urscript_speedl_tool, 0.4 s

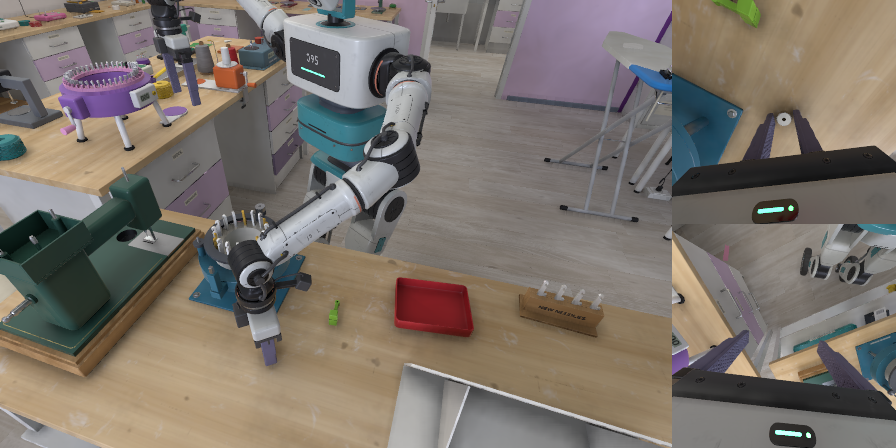R -447 382 1062, 0 100 0, 66 0 -75, 128. L -132 672 394, 0 100 0, 37 0 -93, 35. Base. Camera 685, 1 64 77, 100 -2 0

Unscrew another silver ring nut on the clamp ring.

speedl(in_tool([0.000, 0.000, 0.000, 0.00, 0.00, 0.00]), a=5) # right
rq_move(0) # right
speedl(in_tool([0.004, -0.015, -0.130, -0.01, 0.01, 0.27]), a=5) # left
rq_move(193) # left
set_base([0.000, 0.000, 0.000])
